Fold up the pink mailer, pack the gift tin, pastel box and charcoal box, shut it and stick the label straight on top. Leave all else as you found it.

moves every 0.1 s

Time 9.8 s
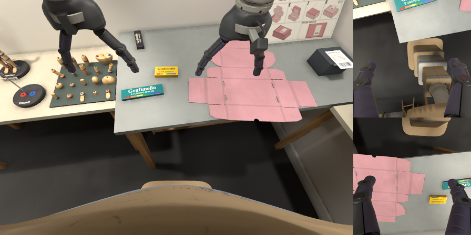C560 R536574327500600500400500500126t500426646i500574647e581499298 L461567322500600500600500500126t500575646i500426647e417493291 E500560

B506426517
B506426517
B505427517
B505428516
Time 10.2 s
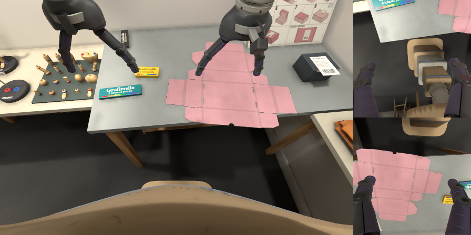C560 R536574327500600500400500500126t500426646i500574647e577499297 L461567322500600500600500500126t500575646i500426647e413493292 E500560

B506431516
B505436515
B505439514
B504443513
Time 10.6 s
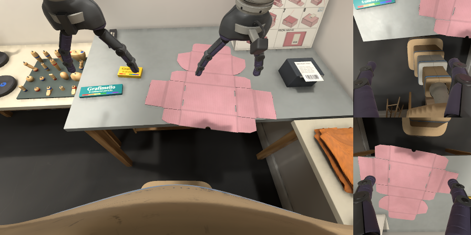C560 R536574327500600500400500500126t500426646i500574647e578499297 L460567322500600500600500500126t500575646i500426647e414493291 E500560

B504449512
B503455510
B503462509
B502467508
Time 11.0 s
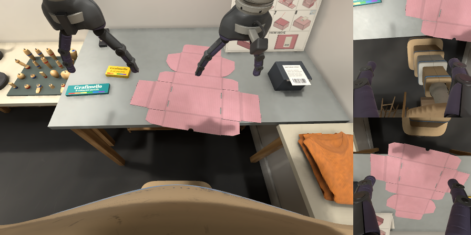C560 R536574327500600500400500500126t500426646i500574647e579499297 L460567322500600500600500501126t500575646i500426647e415493291 E500560

B502475506
B501482504
B501490502
hold
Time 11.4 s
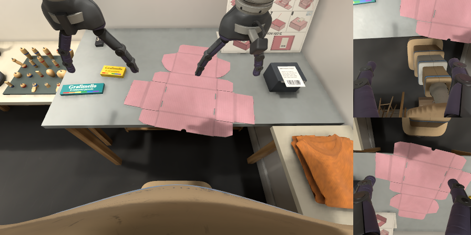C560 R536574326500600500400500500126t500426646i500574647e580499298 L460567322500600500600500500126t500575646i500426647e416493291 E500560

hold
hold
hold
hold
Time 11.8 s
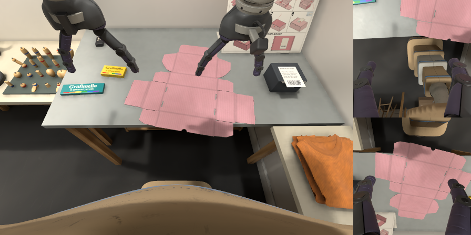C560 R536574326500600500400500500126t500426646i500574647e581499298 L461567322500600500600500500126t500575646i500426647e417493291 E500560

R502506502501501500500e500501501 L506507504500488498500e502502502
R503514506503502500500e500502501 L510516510500475495500e502503503
R504517508503502500500e501503502 L512520514500470493500e502504504
R504517508503501500500e501506503 L512519514500469493500e500510507
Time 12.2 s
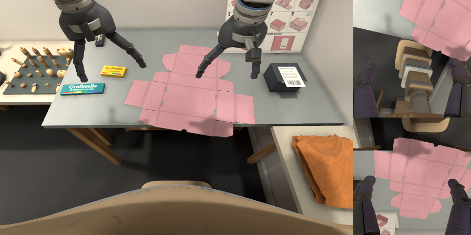C560 R537580329500600503400500502126t500426646i500574647e581499298 L464574327507600500594494533126t500575646i500426647e417494292 E500560

R504517508503501500500 L512519513500469493500
R505518508503502500500 L512520512500469493500
R504517508504502500500 L512520513500469493500
R504517508504502500500 L512520513500469493500
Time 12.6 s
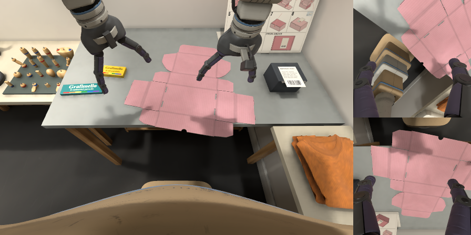C560 R539588334501600507400500504126t500426646i500574647e582503300 L470583333515599505569486571126t500575646i500426647e416502296 E500560

R504518507504502500500 L512520512500469493500
R504517507503502500500 L512519512500470493500
R504517507503502499500 L512520512500469494500
R504517508503502499500 L513520513500469494500
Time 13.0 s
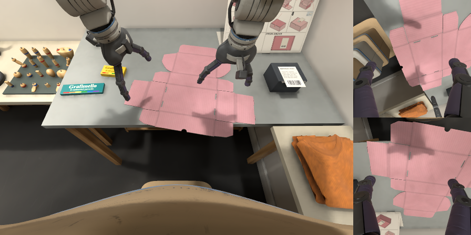C560 R540596337502599511400501507126t500426646i500574647e583508302 L475592339520597512530482594126t500575646i500426647e416511301 E500560

R504517508504502500500 L513520512500469493500
R504517508504502500500 L512519512500469493500
R504517508503502500500 L513519512500469493500
R504517508503502500500 L513520512500469493500
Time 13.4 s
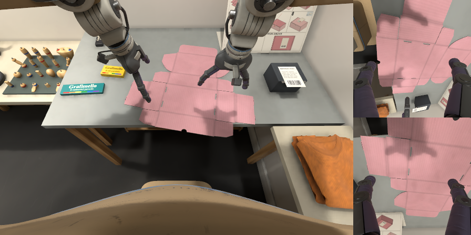C560 R542603341502599516401501510126t500426646i500574647e583513304 L480600345522595521485482597126t500575646i500426647e418519304 E500560

R504517508504502500500 L513520513500469493500
R504517508504502500500 L513519512500470494500
R504517507503502500500 L512519512500470494500
R504517507503501500500e496510503 L512520512500469494500
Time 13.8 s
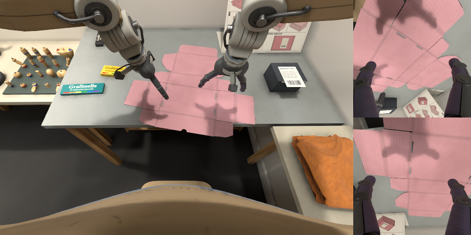C560 R543611345503598520401500513126t500426646i500574647e583518306 L485609351520593530443486581126t500575646i500426647e424528307 E500560

R503517507503501500500 L513520512500469493500
R504516508504502499500 L513519512500469493500
R504516508504502500500 L513519512500470494500
R504517508503502500500 L513519513500470494500
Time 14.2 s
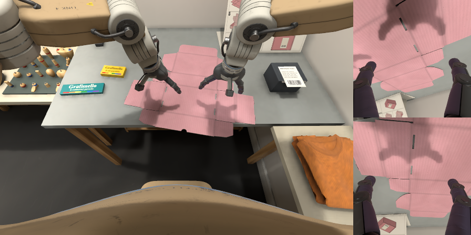C560 R545619349504597524401500515126t500426646i500574647e582523307 L491618357513592536413493548126t500575646i500426647e434537308 E500560

R504517508503502500500 L513519513500470494500
R503516507503502500500 L511518511500472494500
R502509504 L507511506501482496500
hold
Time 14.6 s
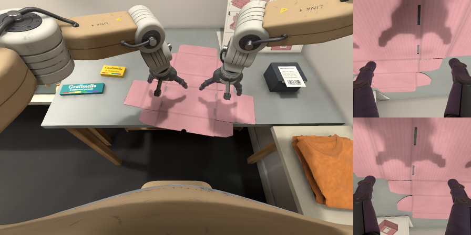C560 R546624352504596527402500518126t500426646i500574647e581528307 L494624361507592539402500518126t500575646i500426647e445544306 E500560

hold
L499498499500500500500
L499498499
R500499499
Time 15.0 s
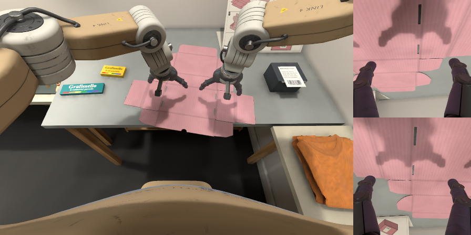C560 R546624352504596527402500518126t500426646i500574647e581528307 L494624361507592539402500517126t500575646i500426647e446544306 E500560

hold
hold
R499498498 L499498498
R499497497 L499497497
hold
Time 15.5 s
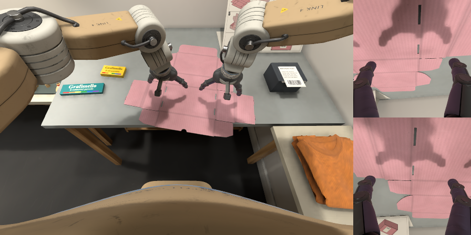C560 R546624352504596527402500518126t500426646i500574647e581528307 L494624361507592540402500517126t500575646i500426647e446544306 E500560

hold
hold
R498511501501500499500 L497511501501500500500
R496524504502500499500 L495524504502500499500
R495530506503500499500 L494530506503500499500
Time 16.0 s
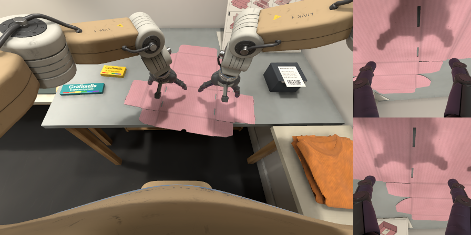C560 R545629353505596528402500518126t500426646i500574647e579532308 L494629362507591540402500517126t500575646i500426647e445547306 E500560

R495528505503500500500 L494529505503500499500
R496523502 L496524502
R498516500e498520499 L498516500
R500507499e500511499 L500507498
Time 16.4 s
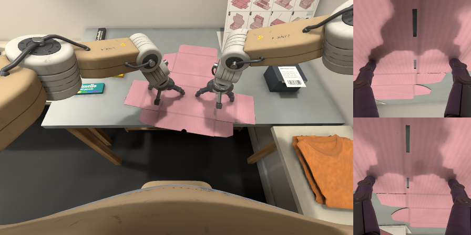C560 R544639355505595530402500518126t500425646i500574647e576540308 L492639364508590543402500517126t500575646i500426647e446553305 E500560

R500504497e498508500 L498504496
R494504492497497500500e496505500 L492504487495498501500
R488504485494495501500e495504500 L485504477490495502500
R483503479492494501500t500502501e491501500 L480503470488494502500t500498501
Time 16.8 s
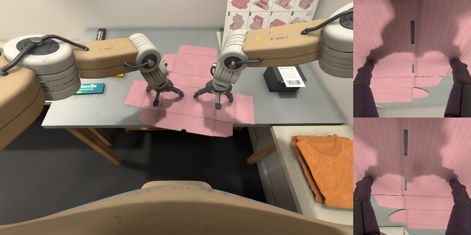C560 R542639353504596528401499515126t500422645i500576646e576541308 L490639360505592538401500514126t500575646i500422645e444553305 E500560

R481503478492494500500t500504502i500497501 L479502469488494501500t500498501i500505502
R481502479492494500500t500505502 L479502469487494501500i500506503
R482502480492493500500t500506502i500496502 L480502470487493501500i500506503
R482502480492493500500i500495502 L480502470487493501500i500507503e489499501
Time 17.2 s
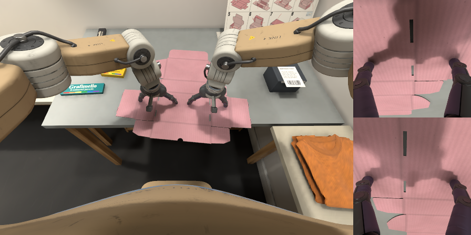C560 R535639346501598518400500506126t500423645i500577645e572540309 L482639349501597524400500507126t500575646i500423645e439552306 E500560

R481502479492494500500t500507503 L480502469487493500500e487499501
R481502479493494500500t500507503i500494503 L480502469489494500500i500508503e484497501
R482502480493494500500t500508503i500494503 L480503470490494500500i500508503e484495501
R488502486495496500500i500494503 L486503479i500508503e489496501
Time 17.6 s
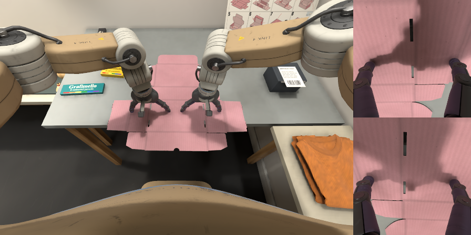C560 R528639338500600509400500498126t500424645i500576646e567540308 L475639337500599510400500498126t500575646i500424646e432550307 E500560

Ri500493503 L493503489496497500500
Rt500508503 Li500509503
Ri500492503
R501500499500498499500 L497500498500502500500
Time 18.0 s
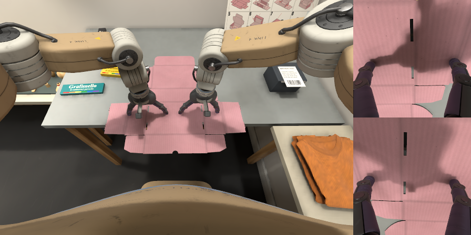C560 R526639337500600507400500497126t500424646i500576646e566540308 L474639335500600507400500496126t500575646i500424646e431549307 E500560

R507486507504489497500 L491486507504511503500i500510503e497485502
R514471516508478495500i500492503 L485471517508522506500e494470503
R520469524511469493500t500499500i500498501 L482469525510531508500i500502501e493467502
R524476528512464492500t500495498i500503498 L479476528512537509500t500501500i500495499
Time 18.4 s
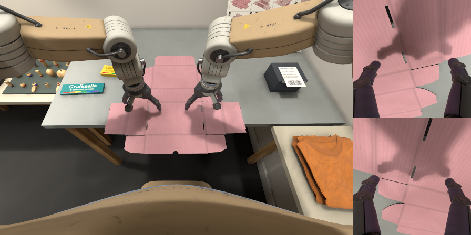C560 R531631343503598517405508470121t500431648i500569649e569532308 L469631342496598517403492524124t500573647i500433649e429540307 E500560

R525485530513463491500t500495498i500505498e518490500 L479484530513538509500i500493498
R525489531514462491500e527498500 L478488531513538510500t500501499
R525490531514462491500t500498499e534504499 L478490531513538510500e475494497
R525491530514463491500e536504497 L478491530513538509500e472496495
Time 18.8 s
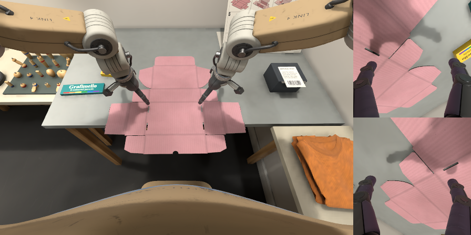C560 R541626357500593537435528429126t500426646i500574647e580529308 L460626355498593536431472567126t500574646i500427647e421534306 E500560

R526491530514463491500e538506495 L477492530514539509500
R525493529513464492500e538508493 L477493530514538509500
R521505524511469493500e532518494 L481504525512532508500
R516516519510476494500e522527494 L485515519509524506500
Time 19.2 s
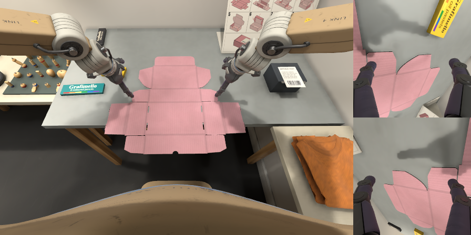C560 R551625370488586550480547414126t500425646i500574647e594533305 L451625368509586551477452585126t500575646i500426647e409533303 E500560

R509517511506486497500 L492518510505514503500
R502511503 L499511503
R494504498 L505504499
R491500497 L509500498
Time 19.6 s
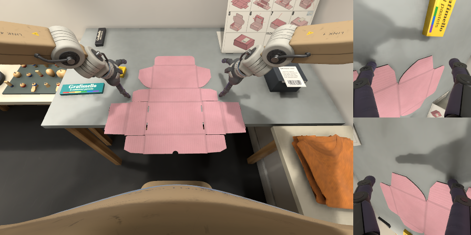C560 R553629373485584553492552415126t500425646i500573647e597538305 L450629371513584553489448585126t500575646i500427647e408536303 E500560

R492500499 L508500499
R496500499 L504499499
R496495499i500501499 L503495499
R496490498 L504490498
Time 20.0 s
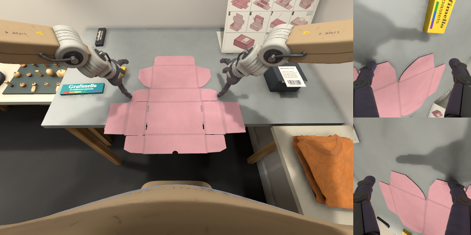C560 R551629373485584552493552415126t500425646i500574647e596538305 L451629371513584553490448585126t500575646i500426647e409536303 E500560

R495486498i500501499 L505486498
R494485498 L506485498
R492486498 L507486499i500499499
R491486498 L508486499
